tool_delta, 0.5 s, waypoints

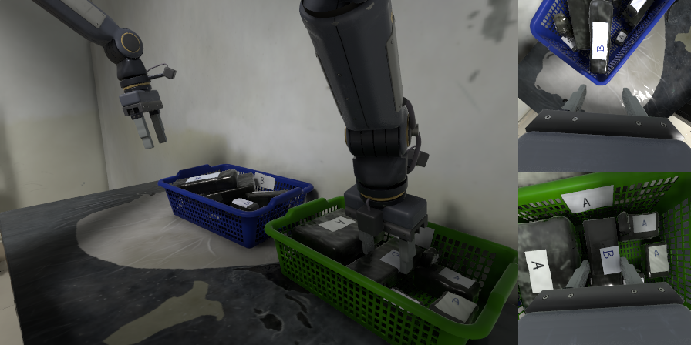R 216 269 447, 25 95 19, 60 0 -80, 57. L -255 134 743, 26 97 -2, -11 0 -99, 67. Camera 337, 0 28 96, 100 -1 0

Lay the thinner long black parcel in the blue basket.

R518499446500500500492 L500500500
